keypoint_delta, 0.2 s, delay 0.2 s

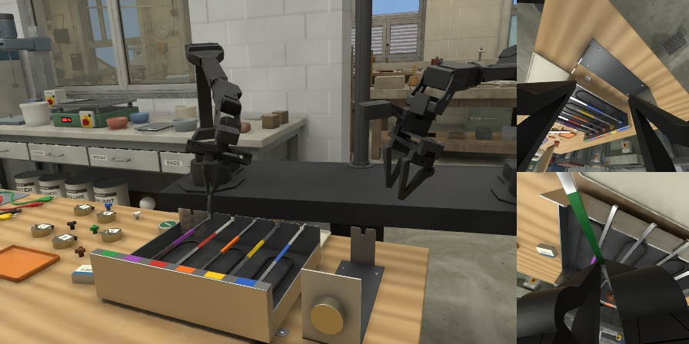R -124 292 862, -25 90 -37, 94 32 14, 5. L 237 246 696, -34 94 -1, 1 -1 -100, 65. Camera 1239, -1 28 96, 100 5 0

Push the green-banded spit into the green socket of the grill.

R476517470462489523452490511 L500500500
